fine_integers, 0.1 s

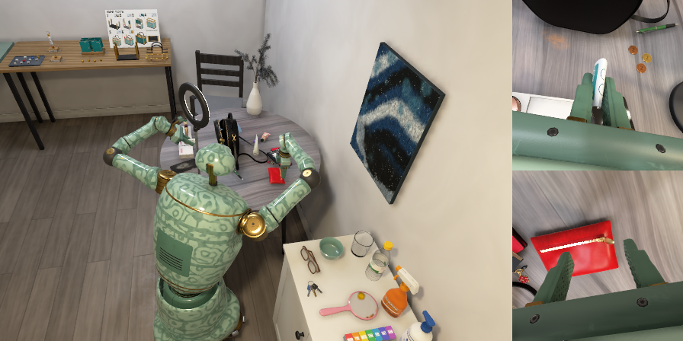R 650 -142 76, 0 1 -100, -84 -55 -1, 60. L 534 377 121, 48 -60 -65, -78 -62 0, 12. Base. Camera -612 -643 1306, 65 34 -68, 51 -86 5
64985,-14156,7588,-27546,14934,15,6006,53418,37710,12077,23075,-11080,10698,1207,0,0,0

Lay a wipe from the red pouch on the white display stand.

64983,-14156,7593,-27550,14936,12,6006,53476,42629,9912,23206,-11050,10679,1185,5,-2,1
